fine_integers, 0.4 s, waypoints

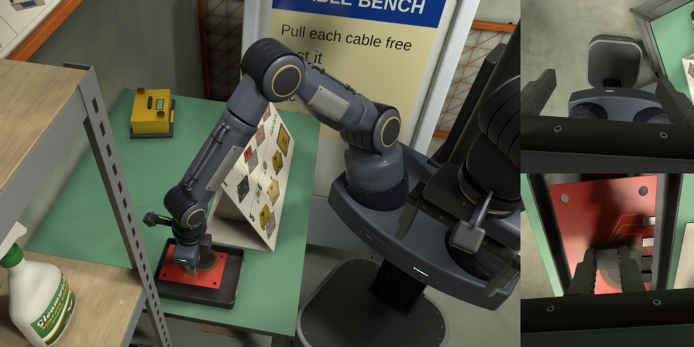R 500 -353 64, 0 -1 -100, -85 -53 0, 23. L 437 91 510, 0 0 -100, 0 -100 0, 110. Base. Camera 828 98 987, -52 -42 -74, -66 75 4
49990,-35306,6439,27440,-15160,78,2287,43670,9104,51008,-31406,-2,35,11000,0,0,0

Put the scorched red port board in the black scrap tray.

49904,-35342,5062,27424,-15193,66,31,43667,9082,51009,-31412,-1,16,11000,-5,-5,1
